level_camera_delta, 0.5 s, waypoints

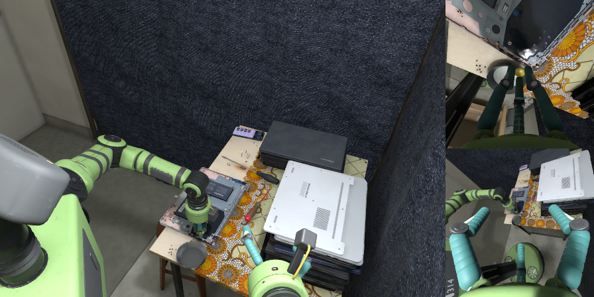R 78 530 338, -3 45 89, 99 -9 8, 102. L -74 930 672, 1 100 0, 81 -1 58, 19. Camera 994, 0 64 77, 100 0 0

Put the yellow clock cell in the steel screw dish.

R500500500500500500501 L482518443500500500490
